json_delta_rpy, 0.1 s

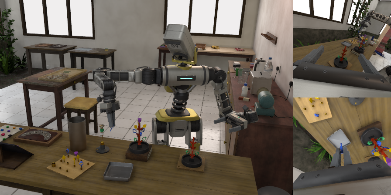R 341 -456 1034, 24 8 -97, -78 61 -14, 10. L 380 145 1017, 29 -95 -9, -96 -30 0, 110. Base. Camera 1675 -481 1649, -93 14 -33, 14 99 2

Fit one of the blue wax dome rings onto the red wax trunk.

{"right": {"position": {"x": 1.4, "y": 19.5, "z": 10.4}, "rotation": {"roll": -1.5, "pitch": 0.2, "yaw": 2.2}, "grip": 0.06}}
